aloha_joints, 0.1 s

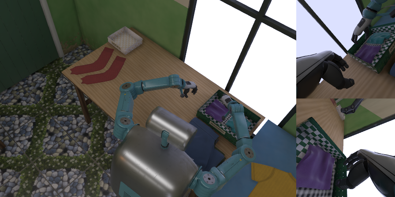R joints 85 21 -73 63 65 -41 -23, 736 -92 105, 44 -8 -89, 51 84 17, 53, tips 15 14 125, 21 81 126, 4 83 126. L joints 80 38 -61 98 56 -67 34, 620 128 156, 8 -13 -99, -92 37 -12, 38, tips 15 -21 124, 21 -73 125, 4 -73 125. Torso joints 222. Base. Camera -381 -228 1538, 48 33 -82, 60 -80 3
[1.401, 0.664, -1.063, 1.716, 0.973, -1.168, 0.596, 0.39, 0.015, -0.021, 0.124, 0.021, -0.073, 0.125, 0.004, -0.073, 0.125, 1.486, 0.374, -1.268, 1.102, 1.133, -0.707, -0.408, 0.55, 0.015, 0.014, 0.125, 0.021, 0.081, 0.126, 0.004, 0.083, 0.126, 0.222, 0.000, 0.000, 0.000]

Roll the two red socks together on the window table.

[1.402, 0.687, -1.058, 1.764, 0.959, -1.186, 0.625, 0.39, 0.015, -0.021, 0.125, 0.021, -0.072, 0.125, 0.004, -0.073, 0.125, 1.482, 0.455, -1.244, 1.246, 1.062, -0.774, -0.191, 0.54, 0.015, 0.011, 0.125, 0.021, 0.082, 0.126, 0.004, 0.081, 0.126, 0.222, 0.000, 0.000, 0.000]
